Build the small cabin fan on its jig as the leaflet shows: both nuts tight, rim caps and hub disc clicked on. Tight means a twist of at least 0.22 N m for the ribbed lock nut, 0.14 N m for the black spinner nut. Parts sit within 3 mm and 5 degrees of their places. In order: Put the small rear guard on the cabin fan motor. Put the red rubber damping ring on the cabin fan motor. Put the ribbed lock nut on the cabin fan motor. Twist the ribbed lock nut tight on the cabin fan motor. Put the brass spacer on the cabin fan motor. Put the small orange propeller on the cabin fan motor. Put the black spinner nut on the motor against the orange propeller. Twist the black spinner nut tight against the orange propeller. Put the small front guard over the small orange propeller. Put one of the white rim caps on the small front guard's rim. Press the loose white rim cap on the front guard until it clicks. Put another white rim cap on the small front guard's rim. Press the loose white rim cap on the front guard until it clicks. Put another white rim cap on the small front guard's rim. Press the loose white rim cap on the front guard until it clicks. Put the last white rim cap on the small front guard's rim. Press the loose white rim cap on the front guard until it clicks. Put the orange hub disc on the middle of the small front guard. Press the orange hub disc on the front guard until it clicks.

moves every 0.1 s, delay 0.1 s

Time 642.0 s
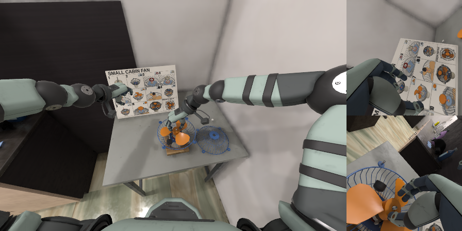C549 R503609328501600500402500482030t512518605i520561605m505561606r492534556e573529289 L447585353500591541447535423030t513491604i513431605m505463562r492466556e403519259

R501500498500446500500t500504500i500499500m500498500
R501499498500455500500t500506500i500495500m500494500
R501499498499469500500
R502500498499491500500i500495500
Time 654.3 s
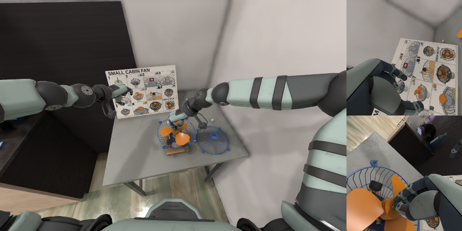C549 R503609328501600500401501516000t513537603i519543605m505541605r492535551e577528287 L447585353500591541447535423030t513491604i513431605m505463562r492466556e402519259

R500500498500528500500t501512495i499494498
R500500498500528500500t501513494m499493496r500500499
R500500499500528500500t502514494i498494497m500493496r500500499
R500500499500528500500t501508497i498496498m501497498
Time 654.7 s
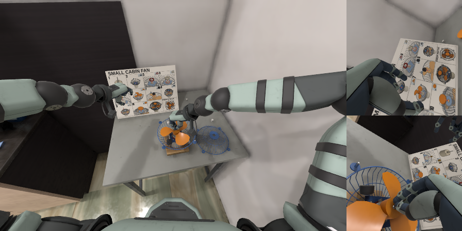C549 R504609328500600500416500555000t513538603i520543605m504539604r492535550e576525284 L447585353500591541447535423030t513491604i513432605m505463562r492466556e402519259

R499500499500529500500t500502500i499499500m501500500
R499500500500529500500r500500501
R500500500500529500500t500502499i499498499r500500502
R500500499500528500500t500504498i499496498
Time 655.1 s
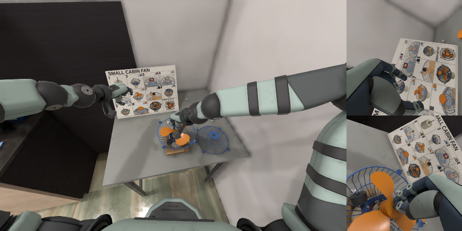C549 R503609329500600500446500584000t514538603i520545605m505539604r492535550e567519282 L447585353500591541447535423030t513491604i513431605m505463562r492466556e403519259

R500501498500528500500t500506498i499495498m500499499e467495498
R500500499500529500500t500507497m500498499
R500500499500523500500t500508497i499494498
Rt500508497m500497499r500500499
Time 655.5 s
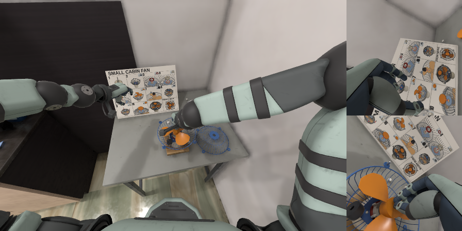C549 R503609329500600500489500599000t514538603i520544605m505539604r492535551e551516280 L447585353500591541447535423030t513491604i513431605m505463562r492466556e403519259

R501500499500503500500t500505498i499495498m500498499
Rt500506497
Rt500508497i498495498
Rt500505498i499497499m500501500
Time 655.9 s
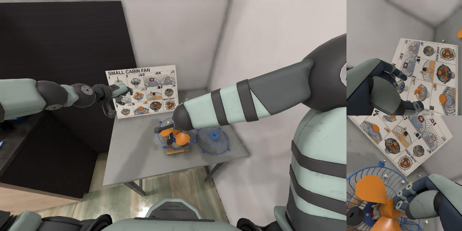C549 R503609329500600500494500600000t514538603i520544605m505538603r492535551e550516280 L447585353500591541447535423030t513491604i513431605m505463562r492466556e403519259

Rt499495500i500505500m500509501r500499502
Rt499483502i502514501m501515502r500499504
Rt498480502i500515500m501518502r500499504
Ri499513500m500516502r500500503
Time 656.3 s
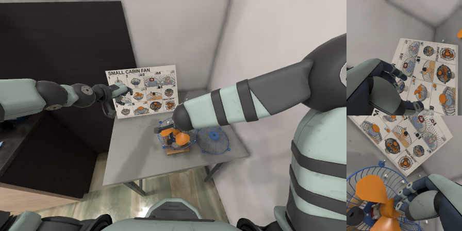C549 R503609329500600500494500600006t514530604i521552606m505545603r492534553e550516280 L447585353500591541447535423030t513491604i513431605m505463562r492466556e403519259

Rm500513501
hold
Rm500503500
hold
